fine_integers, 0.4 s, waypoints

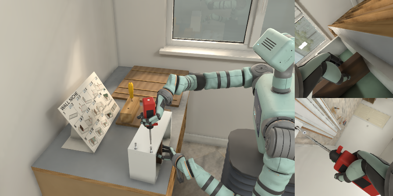R 547 223 362, 85 40 -35, -45 89 -7, 12, tips 15 22 106, 18 51 100, 4 41 90. L 516 95 77, 98 -3 -17, 3 100 0, 11, tips 11 -28 104, 19 -52 105, 4 -52 105. Base. Camera 331 929 912, 22 -82 -52, -97 -25 -2
54719,22275,36231,-4951,18702,2442,1161,1514,2192,10557,1779,5136,9976,406,4088,8961,51602,9507,7727,291,17419,-190,1120,1119,-2787,10405,1857,-5163,10515,359,-5172,10460,0,0,0

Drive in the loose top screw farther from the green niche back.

54610,22673,35175,-4893,18725,2516,0,1782,5683,9332,1686,3181,9093,492,2747,7721,51589,9538,7388,265,17462,-153,39,2082,-6996,7602,1621,-2869,9324,386,-3068,9192,34,5,0
